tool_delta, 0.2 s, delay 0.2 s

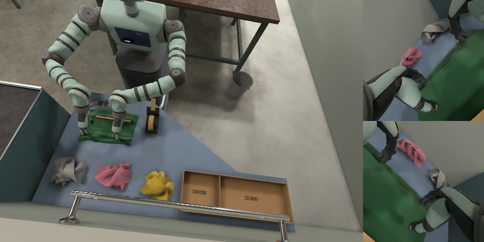R -387 844 339, 0 100 3, -11 3 -99, 50, tips 13 8 105, 18 69 105, 4 71 105. L -235 843 323, 0 100 2, 11 -2 99, 50, tips 13 -7 105, 18 -69 105, 4 -71 105. Base. Camera 875, 10 90 43, 99 -11 0

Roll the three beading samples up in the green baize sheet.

R499517499498501500488t500506500i500493500m500492500 L502485500501500500489t500495500i500506500m500508500
